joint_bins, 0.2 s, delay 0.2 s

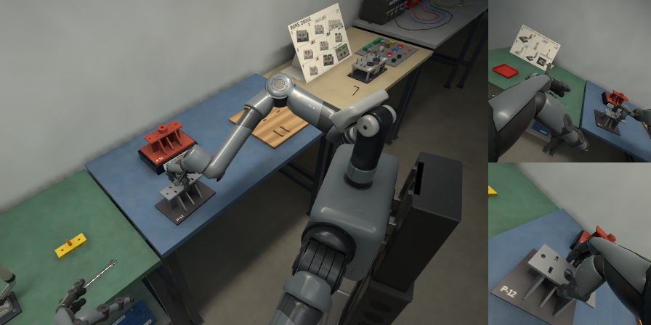R joints 104 37 -103 99 63 -71 107, 636 12 89, 5 -4 -100, 96 -26 6, 49, tips 17 13 124, 26 79 125, 6 79 125, -14 43 56. L joints 7 64 44 76 -76 95 -158, 460 484 307, 12 -85 -50, -98 -19 9, 96, tips 17 13 122, 29 -106 123, 6 -107 125, -18 -107 121. Torso joints 615. Base. Camera 49 585 954, 34 -62 -70, -90 -44 -4

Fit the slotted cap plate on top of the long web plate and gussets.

126 127 127 127 126 129 129 92 128 128 128 128 128 128 128 128 128 128 128 128 128 128 128 128 128 128 128 255 128 128 128 128 128 128 128 128 128 128 128 128 128 128 128 128
